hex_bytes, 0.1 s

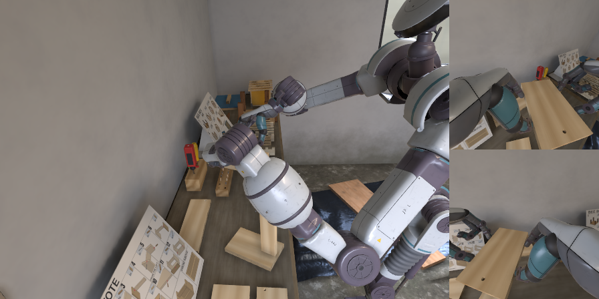R 36 527 949, -27 83 -49, -87 0 49, 38, tips 21 18 153, 21 100 155, 9 55 93. L -38 525 821, 27 83 48, 88 0 -48, 39, tips 19 -17 153, 22 -98 155, 8 -54 93. Base. Camera 1704, -5 49 87, 100 9 0

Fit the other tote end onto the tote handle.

8BD7D28947EB803832B2580080080080C7FC7FA8008008007388137837E27F4826CD1800800800800800800800800800800800800
